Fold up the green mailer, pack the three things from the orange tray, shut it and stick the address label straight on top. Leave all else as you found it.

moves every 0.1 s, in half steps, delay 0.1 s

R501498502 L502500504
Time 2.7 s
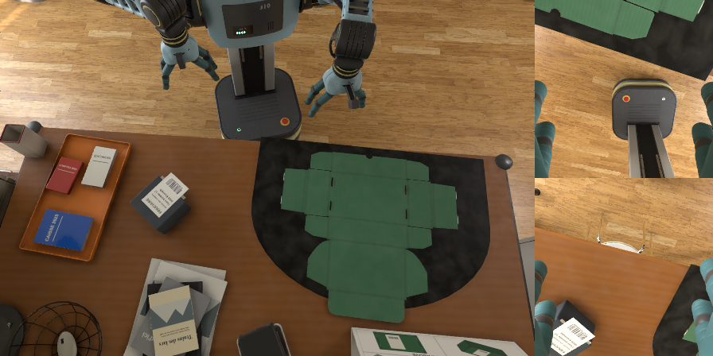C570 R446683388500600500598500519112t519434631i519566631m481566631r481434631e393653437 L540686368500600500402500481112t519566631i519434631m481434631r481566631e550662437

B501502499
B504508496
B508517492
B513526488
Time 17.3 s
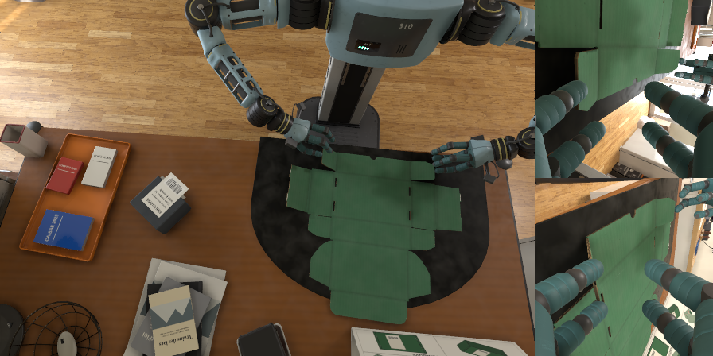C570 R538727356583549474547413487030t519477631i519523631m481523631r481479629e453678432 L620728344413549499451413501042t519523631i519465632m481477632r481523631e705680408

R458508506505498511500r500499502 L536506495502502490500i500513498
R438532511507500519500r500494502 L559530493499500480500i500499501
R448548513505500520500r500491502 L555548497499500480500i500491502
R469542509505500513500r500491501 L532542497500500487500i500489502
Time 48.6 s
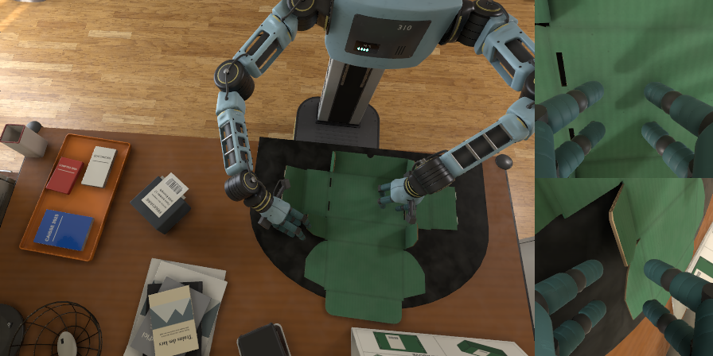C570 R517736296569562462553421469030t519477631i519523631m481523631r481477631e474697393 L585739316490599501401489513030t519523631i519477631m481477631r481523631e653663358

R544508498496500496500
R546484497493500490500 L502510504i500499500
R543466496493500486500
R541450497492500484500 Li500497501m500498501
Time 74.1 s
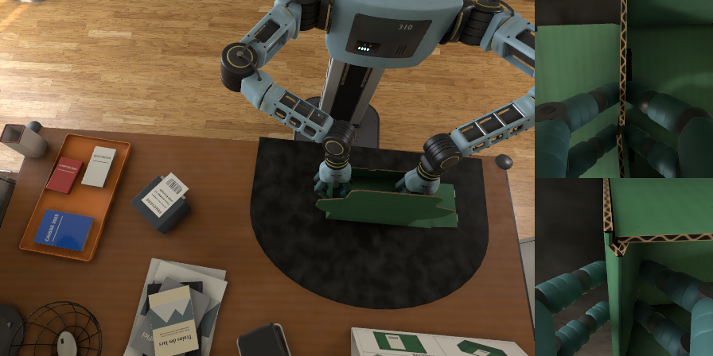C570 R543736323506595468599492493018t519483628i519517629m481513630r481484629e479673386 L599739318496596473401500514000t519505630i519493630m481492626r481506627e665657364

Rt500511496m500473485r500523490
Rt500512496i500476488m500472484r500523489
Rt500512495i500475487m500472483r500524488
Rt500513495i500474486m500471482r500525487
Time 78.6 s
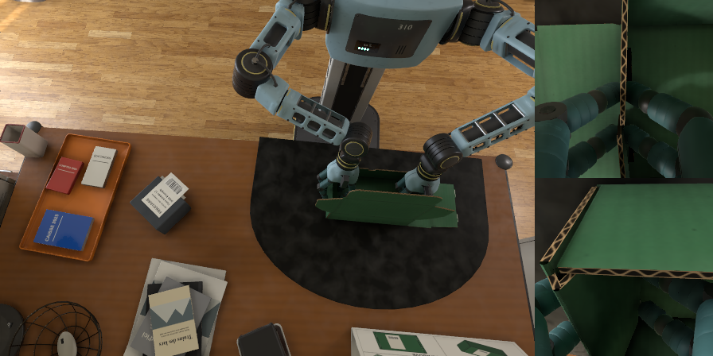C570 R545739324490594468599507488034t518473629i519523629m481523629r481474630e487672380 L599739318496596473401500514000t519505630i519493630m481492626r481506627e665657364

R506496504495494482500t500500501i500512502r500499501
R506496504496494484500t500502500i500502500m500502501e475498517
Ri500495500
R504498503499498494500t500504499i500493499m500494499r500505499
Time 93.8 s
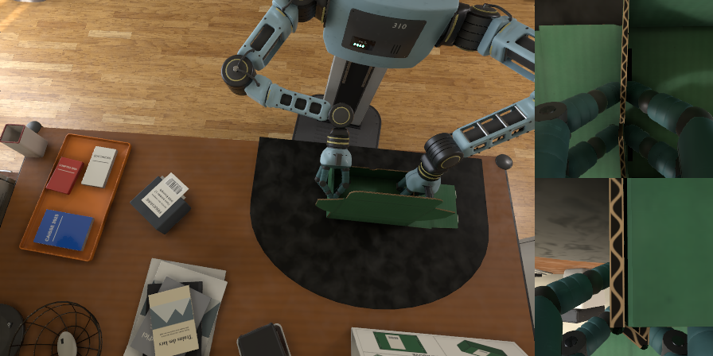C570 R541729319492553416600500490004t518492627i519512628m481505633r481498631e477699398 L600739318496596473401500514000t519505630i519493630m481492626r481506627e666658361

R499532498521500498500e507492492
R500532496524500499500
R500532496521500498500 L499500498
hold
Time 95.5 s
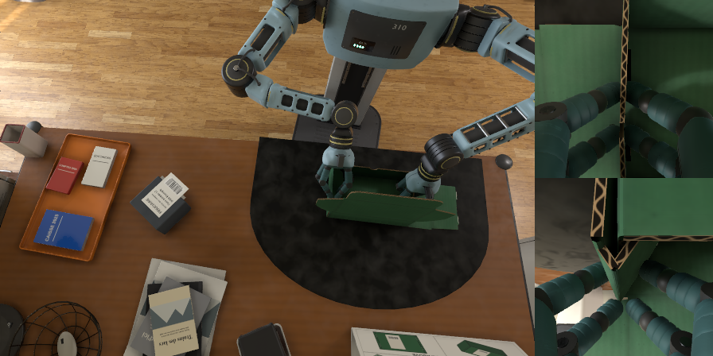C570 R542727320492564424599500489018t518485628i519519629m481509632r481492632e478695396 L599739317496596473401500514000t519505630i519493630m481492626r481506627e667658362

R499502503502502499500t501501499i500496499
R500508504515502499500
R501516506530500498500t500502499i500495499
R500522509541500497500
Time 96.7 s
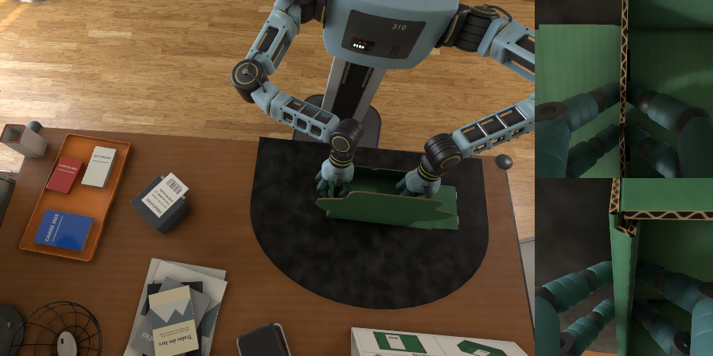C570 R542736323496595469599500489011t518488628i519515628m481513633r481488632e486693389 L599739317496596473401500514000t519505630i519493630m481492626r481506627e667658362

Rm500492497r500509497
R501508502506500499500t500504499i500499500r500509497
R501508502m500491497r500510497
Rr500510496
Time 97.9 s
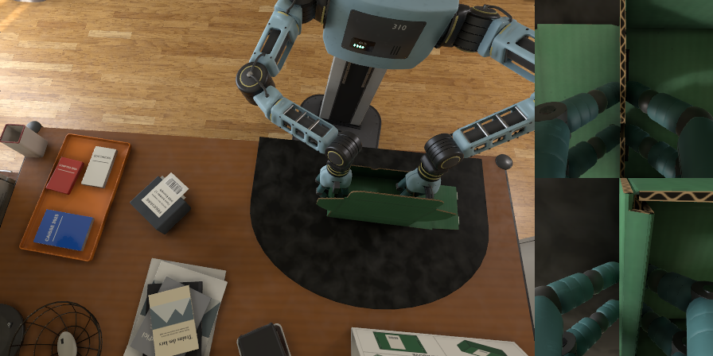C570 R542738324501598482599497490003t518492627i519511628m481510632r481492631e488694388 L600739317496596473401500514000t519505630i519493630m481492626r481506627e667658362

hold
R499504503500500500500
hold
hold
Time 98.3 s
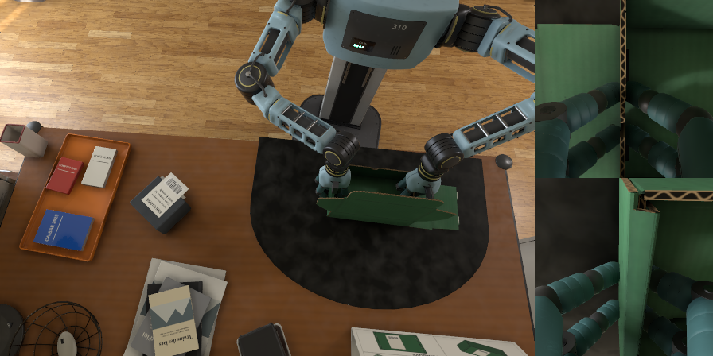C570 R542738324503598482599495490003t518492627i519511628m481510632r481492631e488694389 L600739317496596473401500514000t519505630i519493630m481492626r481506627e667658362

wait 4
R499506503502502508500
R501510502502502517500
R501514502503504523500i500468478r500540469
R501516502504504525500
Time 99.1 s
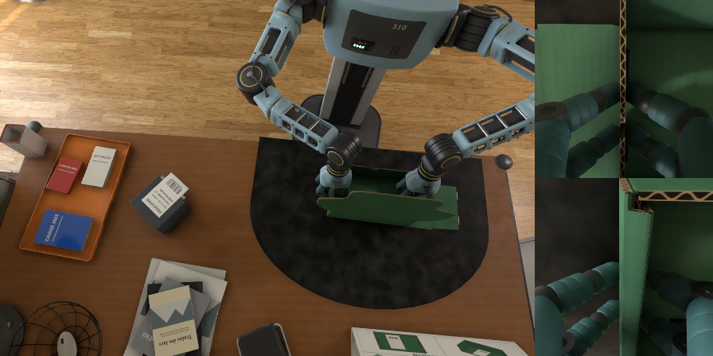C570 R542739324499598482599499489002t518492627i519511628m481510632r481492631e489693388 L600739317496596473401500514000t519505630i519493630m481492626r481506627e667658362

hold
R499516503503502510500
Ri500470479m500459467r500541467
hold
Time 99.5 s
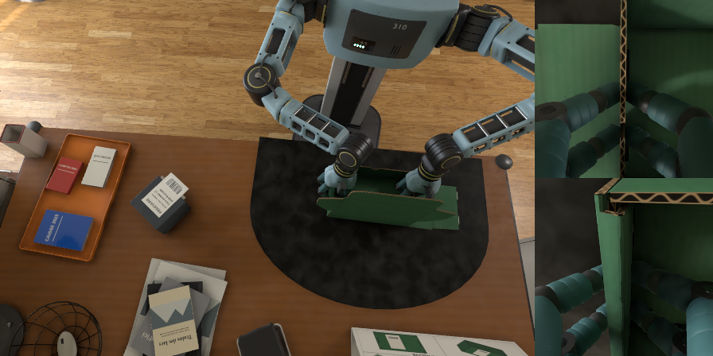C570 R543739324489598483599509487002t518491627i519510627m481509631r481491631e493692385 L600739317496596473401500514000t519505630i519493630m481492626r481506627e667658362

hold
R496520502502502508500
R499522503503502514500
R499526503505502518500
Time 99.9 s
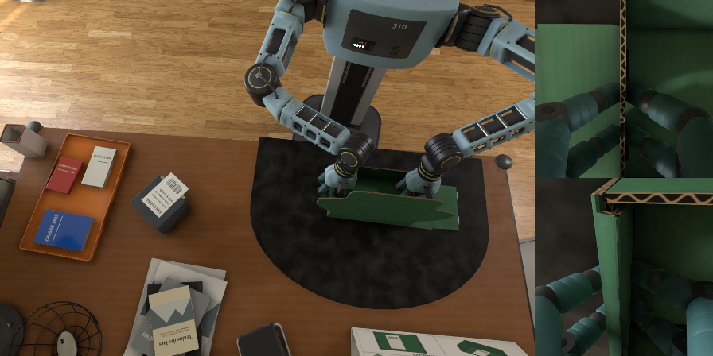C570 R543739324487598483598511487002t518491627i519510627m481509631r481491631e494691385 L600739317496596473401500514000t519505630i519493630m481492626r481506627e667658362

R499528503505504518500
hold
R496528502i500471481m500460468
hold
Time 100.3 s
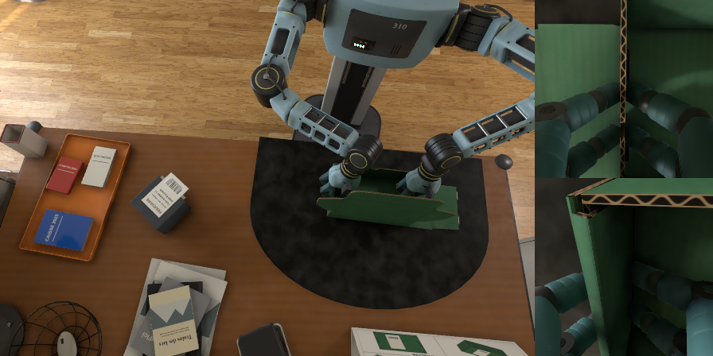C570 R543739324478596484597520486002t518490628i519508626m481508630r481490631e498690383 L600739317496596473401500514000t519505630i519493630m481492626r481506627e666658362

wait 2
Rt501519490i500476485m500464473r500539471
Rt501517491i500478488m500466476r500537474
R495526503504500503500t500516493i500480490m500468479r500535477
Rt500515493i500482491m500469480r500534478
Rm500470481r500533479
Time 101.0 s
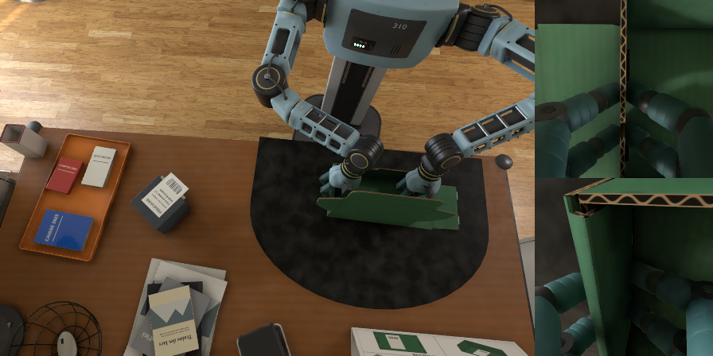C570 R543739324478596484597520486003t518489628i519508626m481508630r481489631e498690383 L600739317496596473401500514000t519505630i519493630m481492626r481506627e666658362

R495524503502502504500t500514494i500483492m500471482r500533480
Ri500484492r500532480
Rt500513494i500484493m500472483r500532481
hold
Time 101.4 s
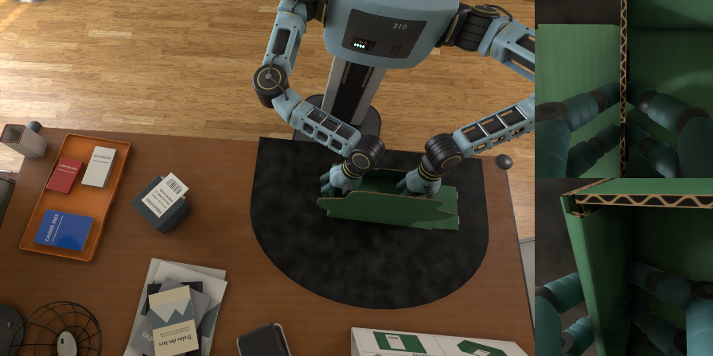C570 R543739324476596485597522486003t518489628i519508626m481508630r481489632e499690383 L600739317496596473401499514000t519505630i519493630m481492626r481506627e666658362

Ri500485493
Rr500531481
hold
Rm500473484
Rt500512495i500487494m500474485r500530483
Rt500510496i500489496m500476487r500528485
Rt500509497i500491497m500478489r500526487
Rt500508497i500492497m500479489r500525487
Ri500493498m500480490r500524488
Rt501508497r500523488
Rt501507498m500481491r500523489
Ri500494498
hold
Rm500482491r500522489
Ri500495499m500482492
hold
Rm500483492
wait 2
R495526503504502507500
R495530503505504513500
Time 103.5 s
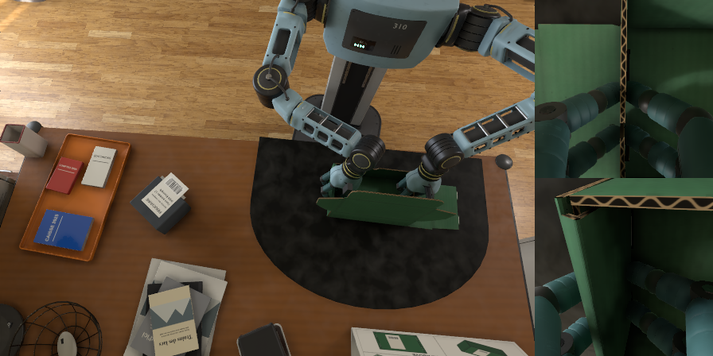C570 R543739324476596484596522486004t519488629i519509626m481507630r481488632e499690383 L600739317496596473401499514000t519505630i519493630m481492626r481506627e666658362

R495532503505504518500
R495534503505504518500
R492534502505504513500
hold
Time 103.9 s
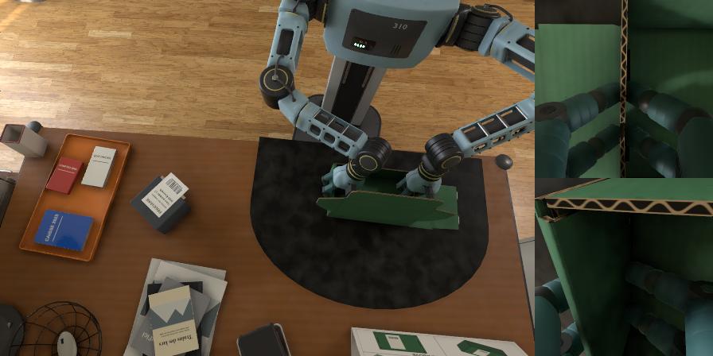C570 R544740324469594485594529485004t519487629i519508626m481506628r481487632e503690381 L600739317496596473401499514000t519505630i519493630m481492626r481506627e666658362

R490528503
hold
hold
hold
hold
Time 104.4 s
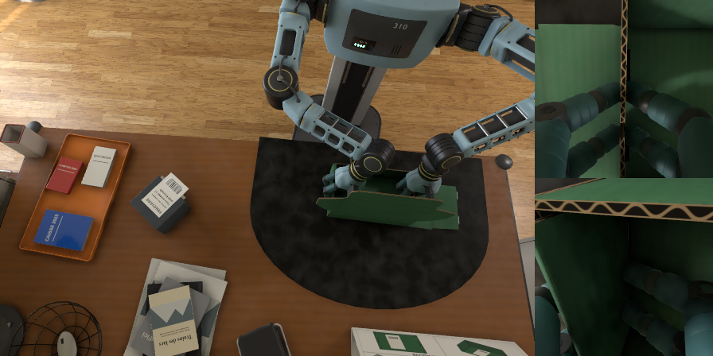C570 R544740324464592486593534484004t519486630i519506626m481504627r481486632e505689381 L600739317496596473401499514000t519505630i519493630m481492626r481506627e666658361

R490520503503502496500t500505499i500499500m500493498r500513496
R491514505504502494500t500501500i500501500m500501500r500501500
R491508505502504490500t500498500i500502500m500502500r500498500
R493496504500504491500i500502500
R496488504499502489500
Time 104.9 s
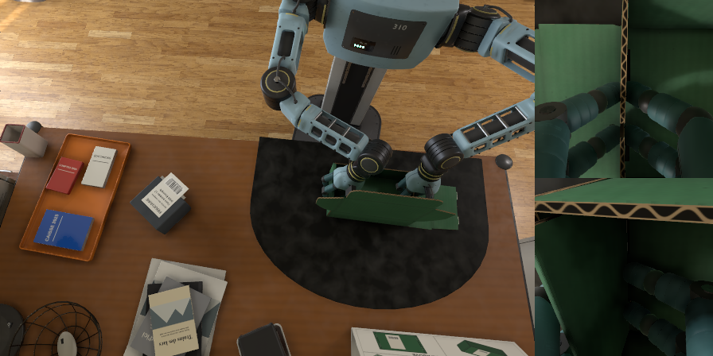C570 R544741324467593487594531484006t519485630i519507625m481507627r481485633e504690381 L599739317496596473401500514000t519505630i519493630m481492626r481506627e666658362

R497484504497500490500
R496482502486498485500t500501500
R495482498473496482500
R494484496464494478500
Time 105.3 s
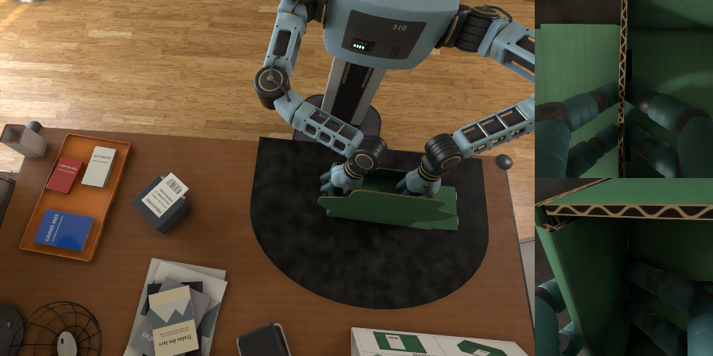C570 R543739324474595483596523483009t519484630i519509626m481509628r481484632e500690382 L600739317496596473401499514000t519505630i519493630m481492626r481506627e667658362

R493484495460492478500m500497499
R494486492457492481500
R495486489455492487500t500502499m500496498
R496488488455492491500m500495498
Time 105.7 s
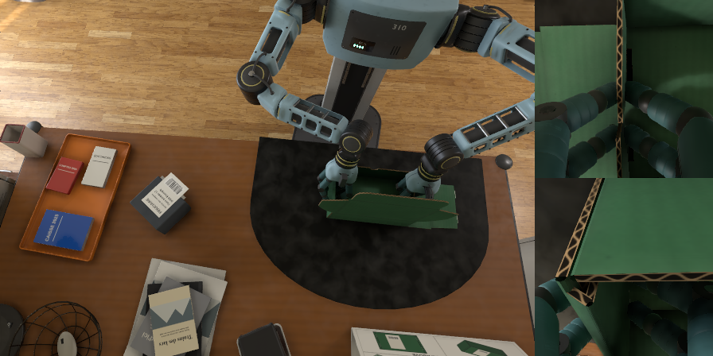C570 R543736322487591460598507484009t519484630i519509626m481510629r481484632e489692388 L599739317496596473401499514000t519505630i519493630m481492626r481506627e667658362

R496490488456494493500
R498492492469496496500m500493497
R498494496483498497500
Rt500503499i500499500m500492496
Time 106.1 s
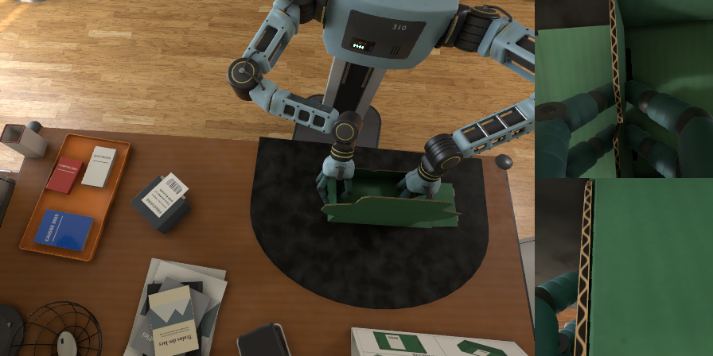C570 R542734319491580440599501487009t519484630i519509626m481511629r481484632e482694392 L599739317496596473401499514000t520505630i519493630m481492626r481506627e667658362

Ri500498500m500491495
Rm500490495
R499500503
R499504503m500489495
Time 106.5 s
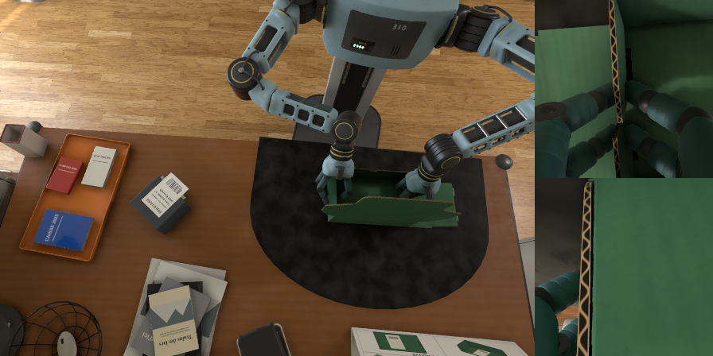C570 R542734319492579439599500487008t519484630i519508626m481510629r481484632e482694393 L599739317496596473401499514000t520505630i519493630m481492626r481506627e667658362

R499510503t500504499m500489494
R498512501i500499500m500488494
R498514501
R501514502i500499500m500488494
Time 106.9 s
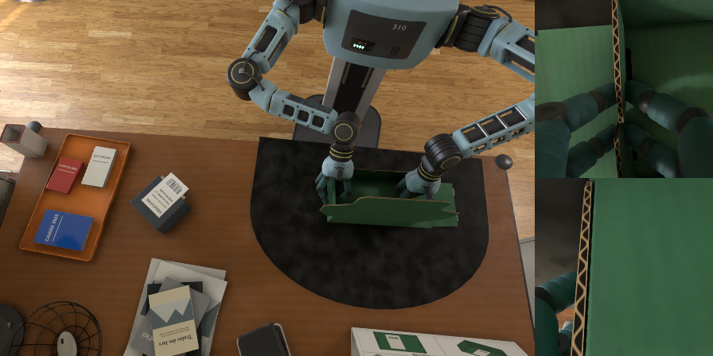C570 R542736319492579439599501487007t519484630i519508626m481509628r481484632e482695393 L599739317496596473401499514000t520505630i519493630m481492626r481506627e667658362

R501512502m500488493
R501508502t500505499i500499499m500488493
hold
Ri500499499
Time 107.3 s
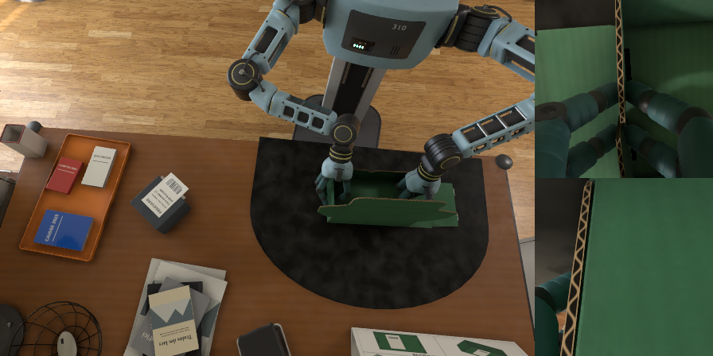C570 R542738319492579439599501487007t519484630i519507626m481508628r481484632e482696393 L599739317496596473401500514000t520505630i519493630m481492626r481506627e667658362

hold
Rm500488494
Rt500506499i500499500
hold
R498498501
R498496501m500488493
Rt499506498
Rm500487493
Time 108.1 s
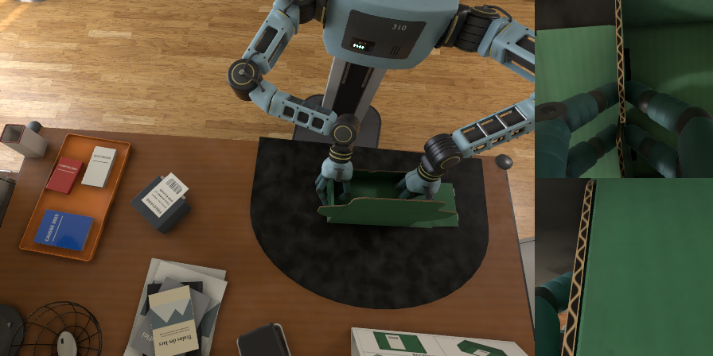C570 R542738319492579439599501487006t519485631i519507626m481508628r481484632e482696393 L599739317496596473401500514000t520505630i519493630m481492626r481506627e667658362

hold
Rt500506498
hold
R499498503499500498500t500501498i500507502m500496496r500492499
R497496504499498498500t500499499i500512504m500500498r500493499 L501502502e501510497
R497496504499496498500t500497499i500513504m500503499r500495499 L501504502e505516497
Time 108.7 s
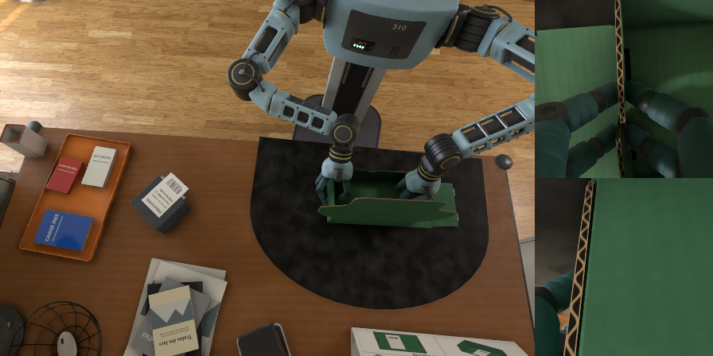C570 R542738319492579439599501487007t519485630i519508626m481509628r481483632e482696393 L599739317496596473401500514000t520505630i519493630m481492626r481506627e667658362

R497496504499494498500t500497500m500504500r500499499 Le504520496
R496496502500494500500t500496501i500505502m500505501 L501506502
R496496502500494500500t500496502m500504502
R496496502500494500500m500504502 L501508502
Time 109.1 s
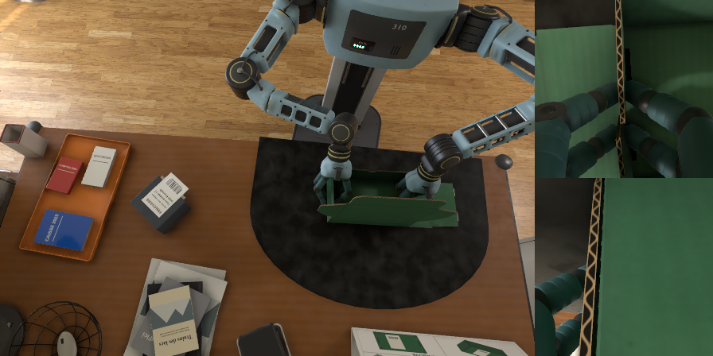C570 R542737320494579439600500490023t519481630i519520630m481516628r481478631e480695394 L599739317496596473401500514000t520505630i519493630m481492626r481506627e668660361

R497496504500494500500m500504502
R499494498498494501500 L501508502
R499492489494496501500
R499488480489498501500
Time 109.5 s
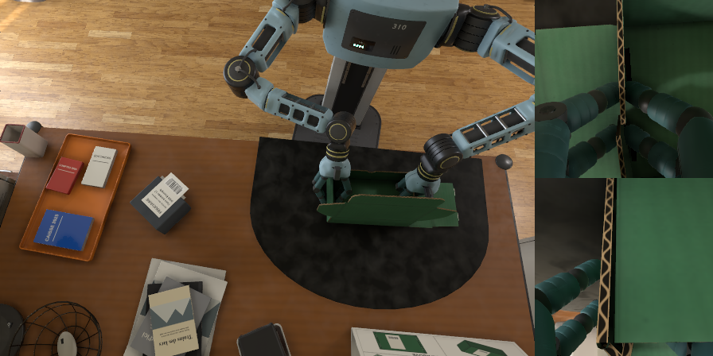C570 R541737320496579439600500494028t519478631i519523631m481520631r481478631e479695395 L599739317496596472401500514000t519505630i519493630m481492626r481506627e668660361

R497488477488500499500
R498488474488500499500e503494496
R499488476489500501500i500498499
R499490480489500501500
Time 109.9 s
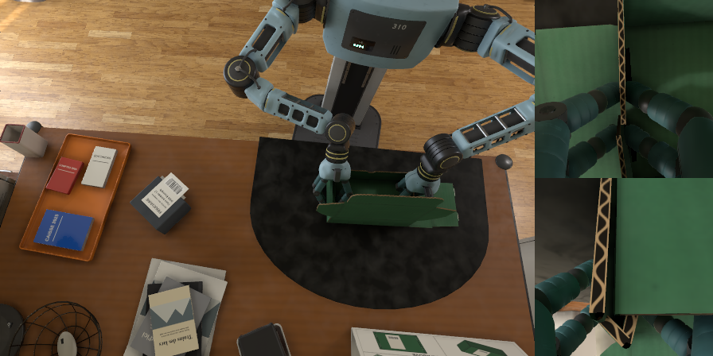C570 R541735316497575434600500495028t519478631i519523631m481521631r481478631e479695394 L599739317496596472401500514000t519505630i519493630m481492626r481506627e668660361

R499494489
Ri500498500
Ri500498500
Ri500497500
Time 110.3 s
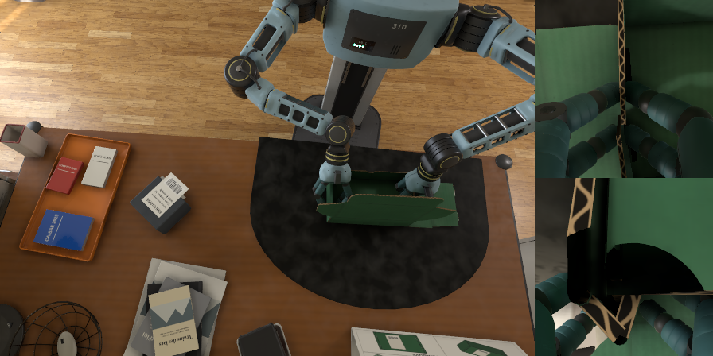C570 R541733313496572431600500495028t519478631i519522631m481521631r481478631e480694394 L599739317496596472401500514000t519505630i519493630m481492626r481506627e668660361

hold
hold
R500502500t500506500i500499500m500496500r500505500
R499504503
R499506503t500506500m500496500
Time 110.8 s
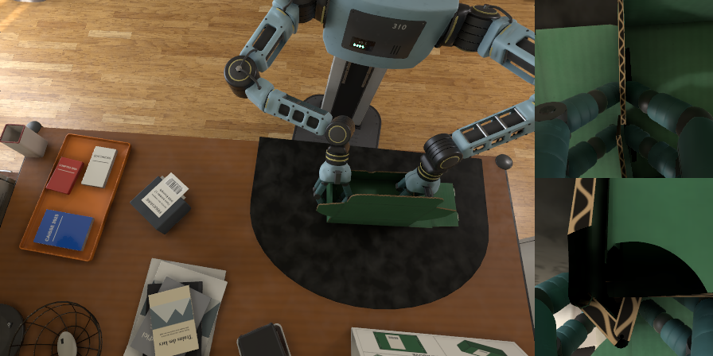C570 R541733313496572431600500495024t519481631i519522631m481519631r481480631e480694394 L599739317496596472401500514000t519505630i519493630m481492626r481506627e668660361

R500508504t500506500m500496500r500505500
R500508504t500506500i500499500m500496500r500505500
R500506504500502500500t500506500m500496500r500505500
Rt500500499m500496500r500505500
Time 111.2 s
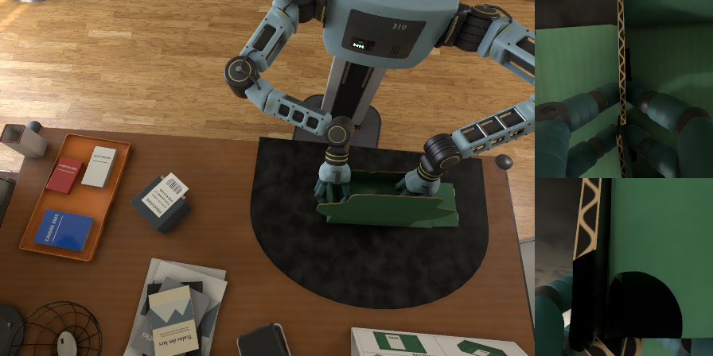C570 R541735314496572431600500495018t519488632i519522631m481515631r481486631e480695394 L599739317496596472401500514000t519505630i519493630m481492626r481506627e668660361

R501504502m500501500r500505500
Rt500503499i500498500m500499500r500501500
Rt500514494i500482493m500482492r500516492
Rt500524488i500466483m500467481r500531480
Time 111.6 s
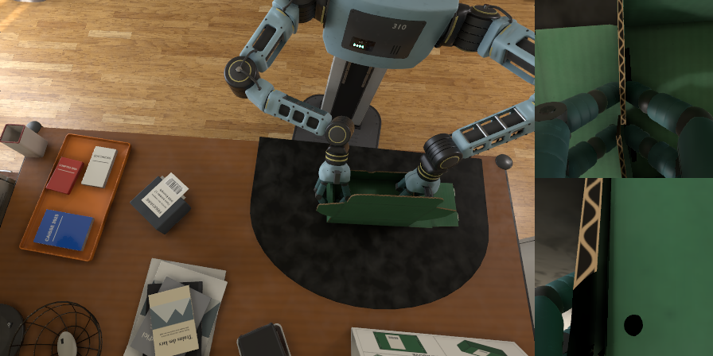C570 R541735314496572431600500494016t519488631i519521631m481515631r481488631e480695394 L599739317496596472401500514000t519505630i519493630m481492626r481506627e668660361

Rt500529482i500460474m500460470r500539470
Rt500526484i500467479m500461471r500535473
Ri500469479
hold
hold
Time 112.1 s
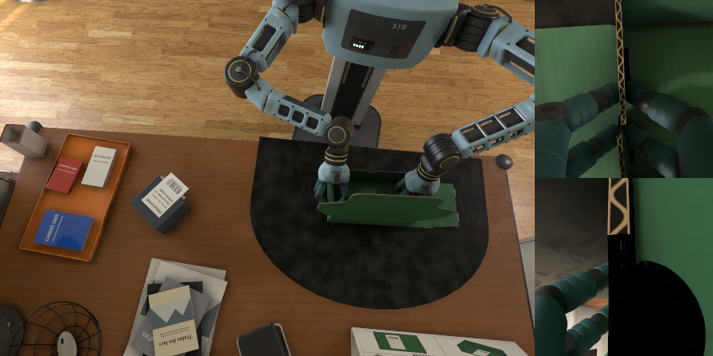C570 R540736314496572431600500494002t518493629i519512629m481511630r481493629e480695394 L599739317496596472401500514000t519505630i519493630m481492626r481506627e668660361

hold
R504502500
R504508500
R504512500
R504514500
hold
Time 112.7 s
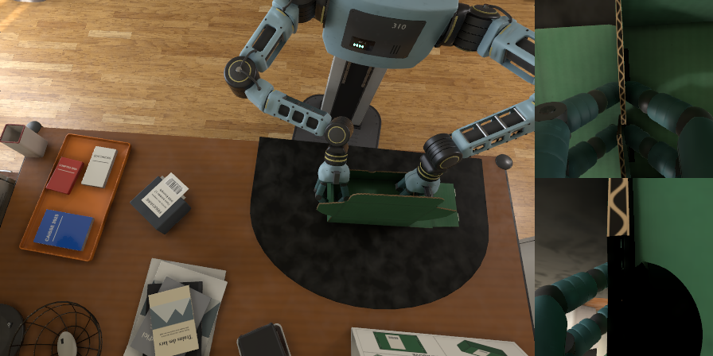C570 R541736314496572430600500494002t518493629i519512629m481511630r481493629e480695394 L599739317496596472401500514000t519505630i519493630m481492626r481506627e668660361

R504514500
hold
Ri500467477m500462472
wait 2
R504518500
R504522500
R504526500
R504530500
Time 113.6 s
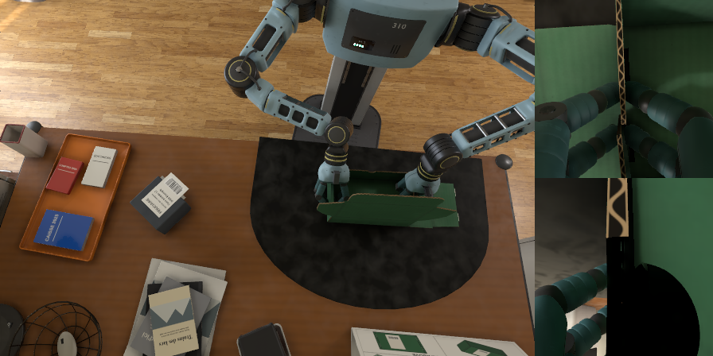C570 R541736314496571430600500494002t518493629i519512628m481511630r481493629e480696395 L599739317496596472401500514000t519505630i519493630m481492626r481506627e667660361

hold
R504530500
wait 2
Rt501520488i500474484m500468479r500528480
Rt501517491i500479488m500473484r500524485
R503532501t501514494i500483492m500477488r500520489
Rt501512495i500486494m500480490r500517491
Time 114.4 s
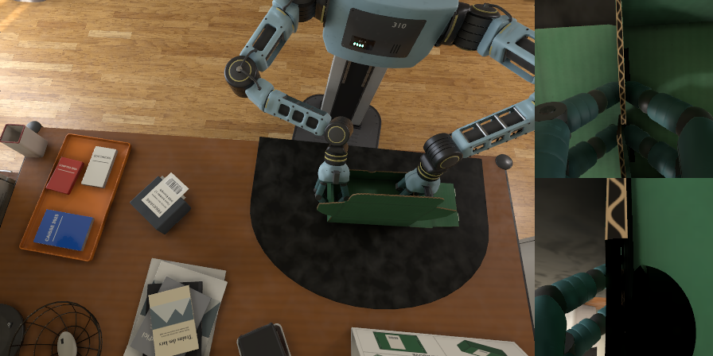C570 R541736314496571429600500494003t518493629i519512628m481512630r481493629e480696395 L599739317496596472401500514000t519505630i519493630m481492626r481506627e667661361

Rt501511496i500488495m500482492r500515493
Rt501510496i500490496m500483492r500514493
Ri500491496m500485493r500513494
R502524499t500509496i500492497m500486494r500512494
Rr500512495
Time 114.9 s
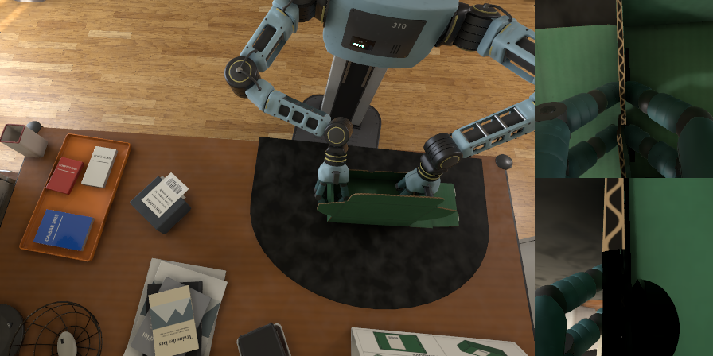C570 R541737314496571430600500494004t518492630i519512628m481512630r481492629e480697395 L600739317496596472401500514000t519505630i519493630m481492626r481506627e667661361

R502524499i500493497m500486494r500511495
Rt501508497m500487494
hold
Ri500493498m500487495
hold
Rr500510496
hold
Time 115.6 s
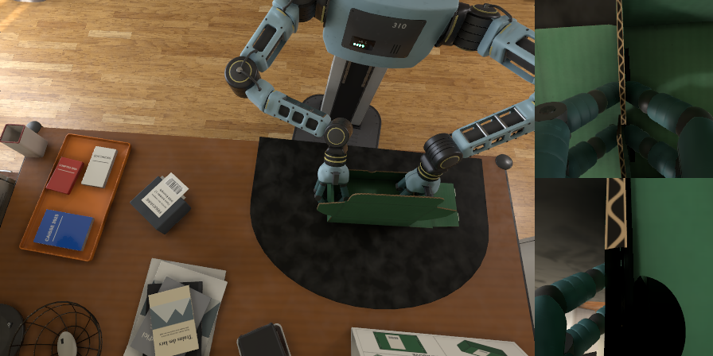C570 R541738314496572430600500494004t518492630i519513629m481512630r481492629e480697395 L599739317496596472401500514000t519505630i519493630m481492626r481506627e667660361

R503522501498500501500
R503524501494500501500
R501526502491500500500
R501528502489500501500
hold
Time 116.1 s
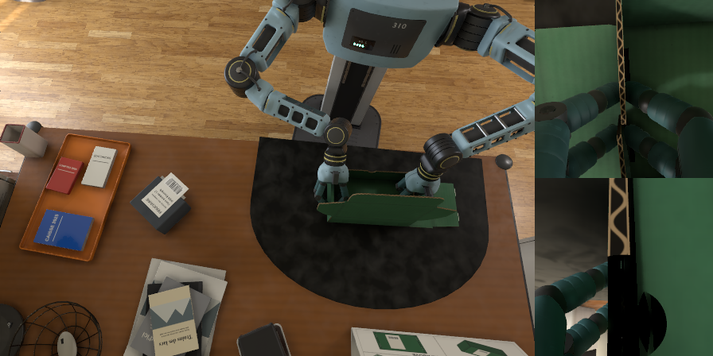C570 R541738314496570429600499494004t518492630i519513629m481512630r481492629e479697395 L599739317496596472401500514000t519505630i519493630m481492626r481506627e667660361

hold
R503528501
hold
hold
